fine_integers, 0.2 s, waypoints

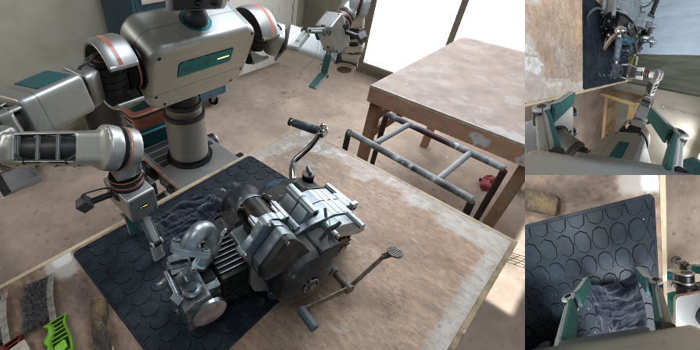R 545 -449 18, 0 1 -100, -100 -3 0, 94. L 500 126 259, 4 -86 -52, -11 -52 85, 144. Camera 1092 -624 654, -54 55 -64, 69 72 3
54497,-44909,1831,-22513,21837,36,9424,49965,12609,25916,21133,-913,1038,14356

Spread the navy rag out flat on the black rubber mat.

54519,-44975,2581,-22547,21836,-21,9416,49984,12590,25921,21137,-911,1037,14400
